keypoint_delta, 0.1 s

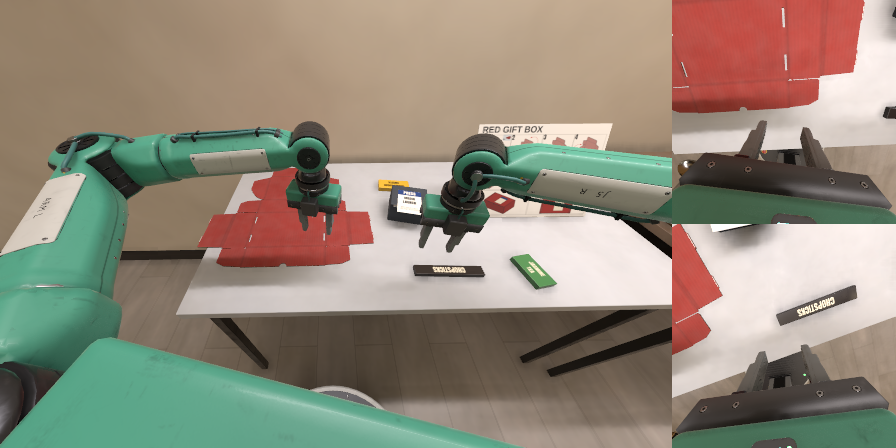R 227 398 323, -1 100 0, 98 1 -20, 50. L -48 401 381, 0 100 0, 98 0 -22, 50. Base. Camera 553, 0 72 70, 100 0 0

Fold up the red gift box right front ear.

R499500501500500499500500499 L499500501500501499500501499 B526544539
